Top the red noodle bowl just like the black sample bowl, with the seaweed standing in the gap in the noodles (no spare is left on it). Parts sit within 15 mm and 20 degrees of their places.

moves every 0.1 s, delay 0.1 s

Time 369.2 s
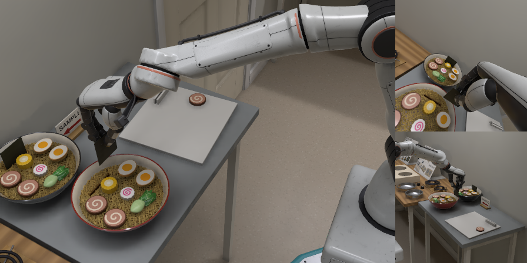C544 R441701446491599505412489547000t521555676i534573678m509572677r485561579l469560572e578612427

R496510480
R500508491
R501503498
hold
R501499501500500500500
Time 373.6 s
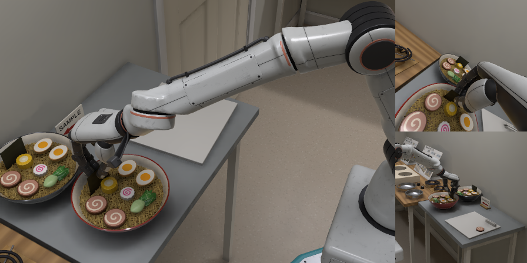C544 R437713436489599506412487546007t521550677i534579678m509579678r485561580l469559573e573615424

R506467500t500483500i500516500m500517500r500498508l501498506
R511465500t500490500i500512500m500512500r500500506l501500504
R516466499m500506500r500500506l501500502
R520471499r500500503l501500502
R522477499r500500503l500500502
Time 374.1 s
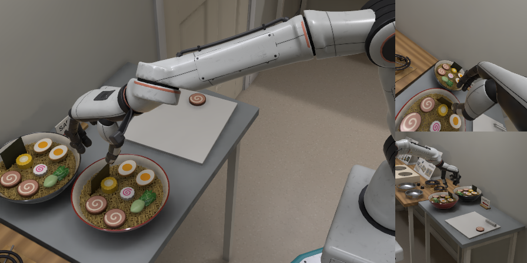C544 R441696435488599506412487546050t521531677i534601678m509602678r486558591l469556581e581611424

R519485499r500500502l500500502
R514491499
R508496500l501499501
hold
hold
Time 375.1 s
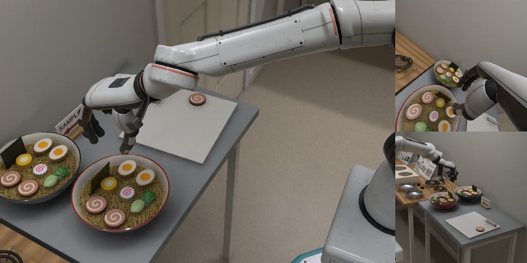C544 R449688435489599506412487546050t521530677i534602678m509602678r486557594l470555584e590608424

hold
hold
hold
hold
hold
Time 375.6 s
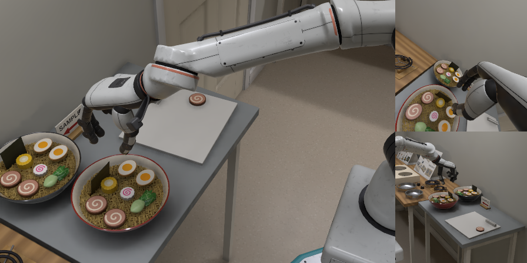C544 R449688435489599506412487546050t521530677i534602678m509602678r486557594l470555584e590608424

done
